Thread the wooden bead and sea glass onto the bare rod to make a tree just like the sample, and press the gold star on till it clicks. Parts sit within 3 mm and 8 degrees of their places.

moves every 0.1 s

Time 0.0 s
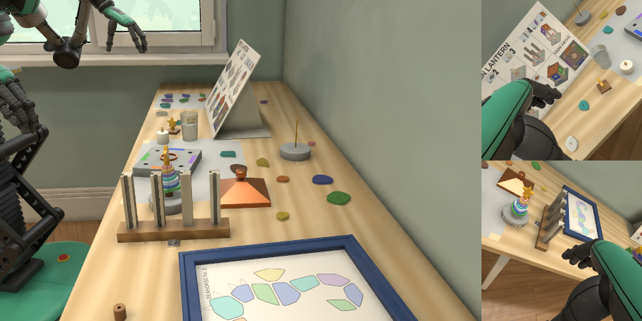C524 R388563432501600500598499479096t515488623i521606624m504606625r487607622l472604602e296561454 L403555606500600499402501521096t515512623i521394624m504394625r487393622l472396602e336566654

hold
R500503500 L501503500e500497508
R500511500e497507496 L502511500500500501500e501500514
R500520500e495514494 L502523500500500502500e501511510
R500525500e495519494 L502531500500500502500e499522503
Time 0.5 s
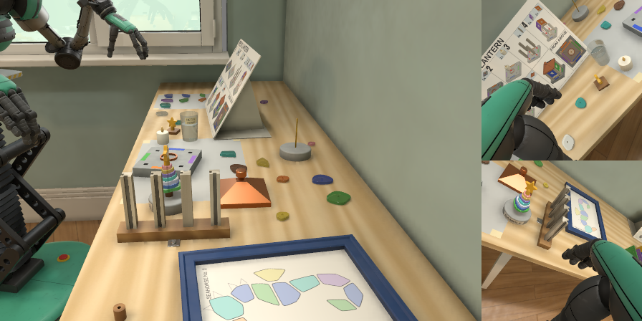C524 R388569432501600499598499479096t515488623i521606624m504606625r487607622l472604602e295564453 L403562606499600500402499521096t515512623i521394624m504394625r487393622l472396602e336567658

R500525499e497520495 L503533499500500502500e499525500
R500521499e498519495 L502530499501500502500e502524499
R500513500e500516494 L501521500501500502500e506521499
Re499507494 L500509500e505512499
Le502503500
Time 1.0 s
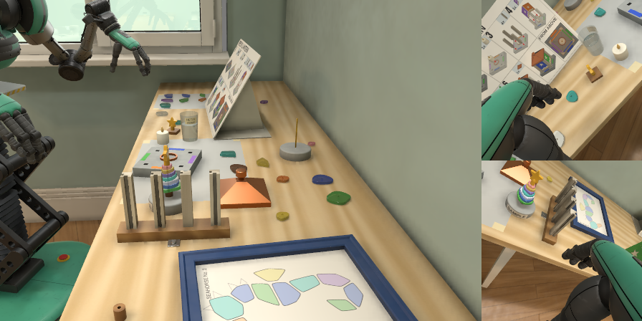C524 R388577432501600499598499479096t515488623i521606624m504606625r487607622l472604602e294573450 L404573606496600500402496521096t515512623i521394624m504394625r487393622l472396602e337579658

R499498500
hold
hold
hold
Rr500499500
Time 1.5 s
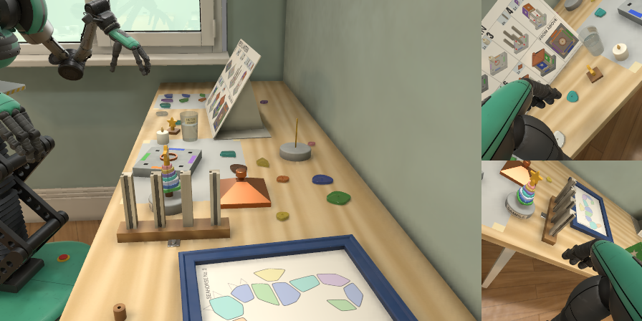C524 R388577432501600499598499479096t515488623i521606624m504606625r487607622l472604602e293572450 L404573606496600501402496521096t515512623i521394624m504394625r487393622l472396602e337578658

Ri501500500m501500500r500480501l501492504
Ri502500500m502500500r501448487l503463506
Ri502500500r502438457l507439486
Rr502460448l506448460
Rr502488462l504475456
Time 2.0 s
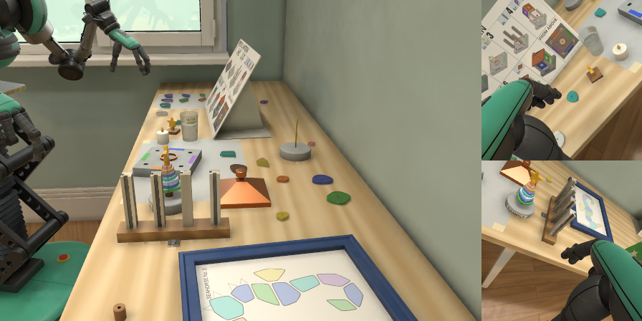C524 R388577432501600499598499479096t515488623i523606624m506606625r490540575l479539578e293572450 L404573606496600501402496521096t515512623i521394624m504394625r487393622l472396602e337578658

Rr501499488l501496475
Rr500500498
R501500499t500502501i500494501m500497500r500500497l500501495
R505503491500503500500t500508501i500489501m500492500
R510507480500506500500t500511501i501486501m500488500
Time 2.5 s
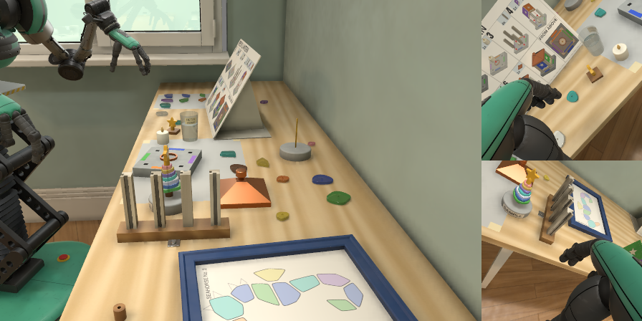C524 R389577429501600500597499476090t515493624i523596626m506601625r490540566l479539560e294572450 L404573606496600501402496521096t515512623i521394624m504394625r487393622l472396602e337578658

R516511470500509500500t500512501i501488500m500488500
R520513463500511500500t500512500i500489500m500488500
R521515459500512500500t500512500i500489500m500488500
R522515457499512500500t500512500i500489500m500488500
R523515457499512500500t500512500i500488500m501488500
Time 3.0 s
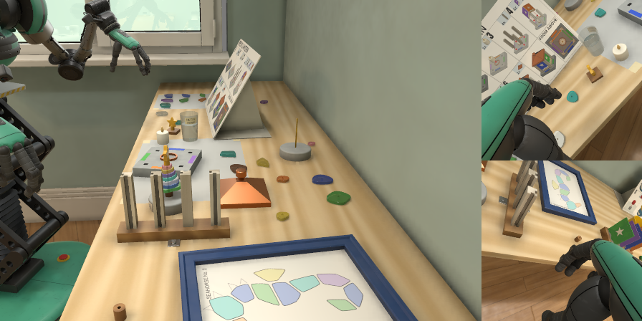C524 R399585409500600500590500457052t515512625i524578626m506581625r490540566l479539560e303568447 L404573606496600501402496521096t515512623i521394624m504394625r487393622l472396602e337578658

R522514458499513500500t500510500i500489500m501488500
R521514460499512499500t500510500i500494500m500490500
R519512464499510499500t500508500i500497500m500495500
R515509472499508500500t500503500m500497500
R511506480499506500500t500501499i500498499
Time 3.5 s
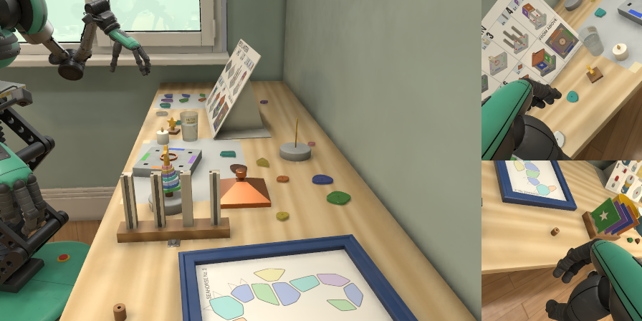C524 R409591391499600501581501442030t515524625i524569626m507569625r490540566l479539560e318562447 L404573606496600501402496521096t515512623i521394624m504394625r487393622l472396602e337578658

R506504490t500507498i499495499m500495499r500500498l500500498 L500500501
R502501497499501499500t500502500i500499500m500499500r499500500l501500500
Ri500501501m500501500r500500501
Rl500500501
Ri500501500
B504498500
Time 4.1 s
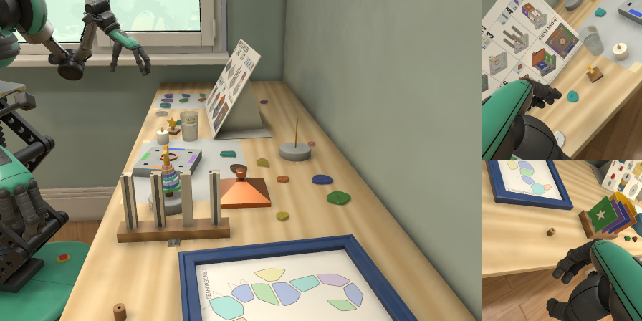C524 R410592389500600500580500440027t515526624i524568626m507569625r490540566l479539560e320561447 L404573606496600501402496521096t515512623i521394624m504394625r487393622l472396602e337578658

B511495501
R501501499 B519492501
B526490501
B533487501
B537485502
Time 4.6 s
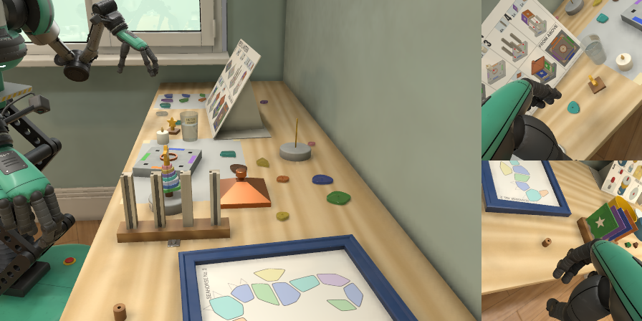C524 R420592383500600500580500441027t515526624i524568625m507569625r490540566l478539560e330561441 L413573600496600500402496521096t515512623i521394624m504394625r487393622l472396602e346578651

B539484502
B539484502
B538485502
B536486502
B531488502
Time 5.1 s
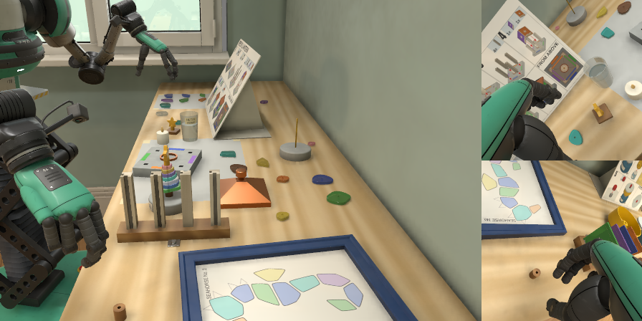C524 R439592372500600500581500441027t515526624i524568625m507569625r490540566l478539560e349561429 L431573588496600501402496520096t515512623i521394624m504394625r487393622l472396602e364578640

B525490502
B517493501
B509496500
hold
hold
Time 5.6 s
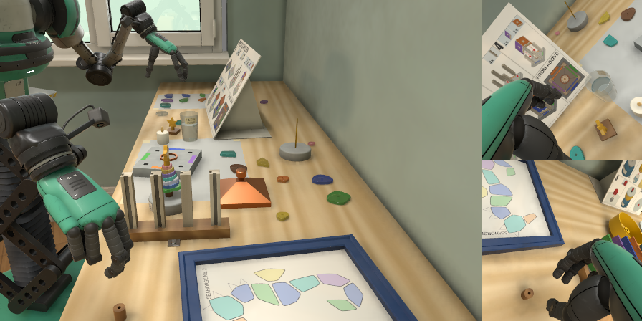C524 R447592367500600500581500441027t515526624i524568625m507569625r490540566l478539560e357561424 L438573584496600501402496520096t515512623i521394624m504394625r487393622l472396602e370578635

hold
hold
hold
hold
hold
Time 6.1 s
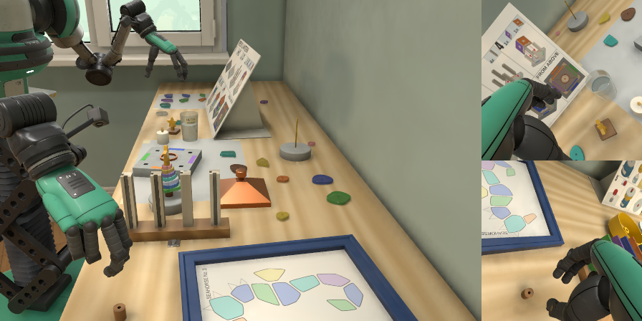C524 R447592367500600500581500441027t515526624i524568625m507569625r490540566l478539560e356561424 L438573584496600501402496520096t515512623i521394624m504394625r487393622l472396602e370578635

R499501501
R500510501
R501519501
R500522501
R500519501
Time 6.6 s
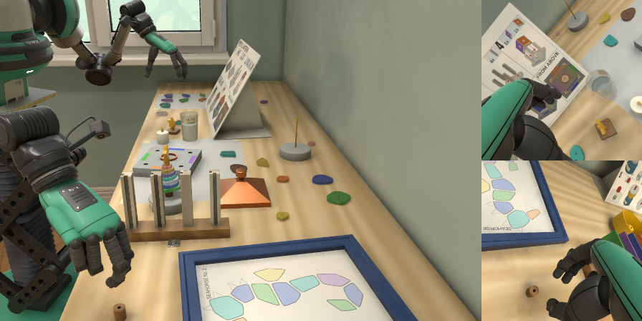C524 R447598368500600500581500441027t515526624i524568625m507569625r490540566l478539560e356563425 L438573584496600501402496520096t515512623i521394624m504394625r487393622l472396602e370578635

R500511501
hold
hold
hold
R504511501t500497500i500503500m500503500
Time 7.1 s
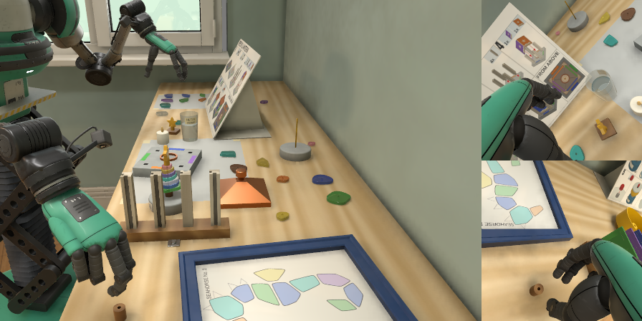C524 R447601368500600500581500441027t515526624i524568625m507569625r490540566l478539560e356564426 L438573584496600501402496520096t515512623i521394624m504394625r487393622l472396602e370578635

R509522502499500500500
R508526502t500497500
R505521501i500501500
R501513500
hold
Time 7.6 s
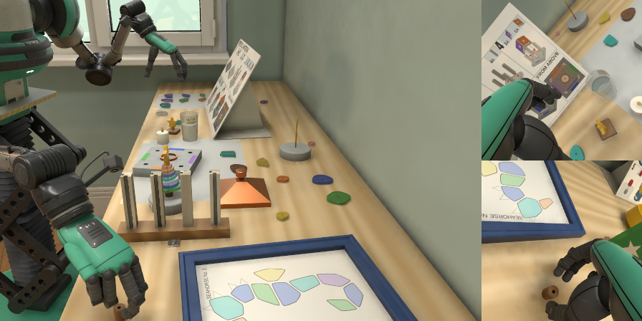C524 R450612368500600500581500441034t515523624i524571625m507572625r490540566l478539560e359565428 L438573584496600501402496520096t515512623i521394624m504394625r487393622l472396602e370578635

hold
hold
hold
R500502500
R500504501501500500500
R500505501
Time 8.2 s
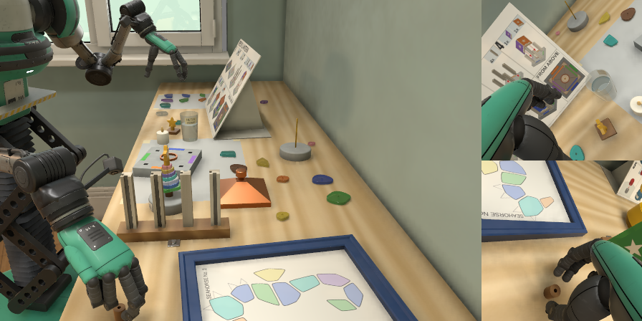C524 R450613369500600500581500441034t515522624i524571625m507572625r490540566l478539560e359566429 L438573584496600501402496520096t515512623i521394624m504394625r487393622l472396602e370578635

R500505500
R500505500
R500505500
R499505500
R499505500
